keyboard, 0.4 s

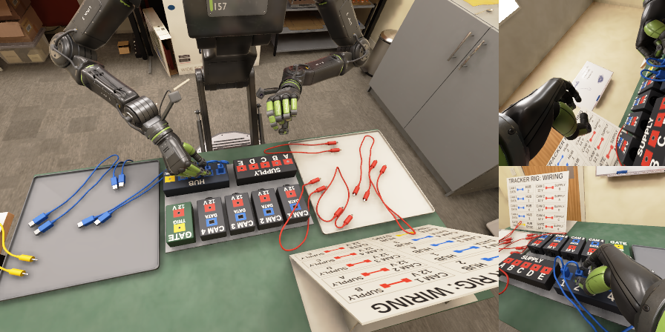R -94 554 365, 66 75 6, 20 -10 -97, 0, tips 15 37 123, 16 59 126, 6 45 63, -10 43 56, -22 42 51. L 99 442 405, 6 42 -90, 50 77 39, 14, tips 17 -27 107, 17 -67 108, 6 -43 75, -10 -40 66, -22 -39 60. Base. Camera 625, 4 82 56, 100 -5 0

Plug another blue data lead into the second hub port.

R> a18 r12 s5 z11 thumb 0 -21 3 index -3 23 3 middle 0 -2 3 ring 0 -2 4 little 0 -1 3
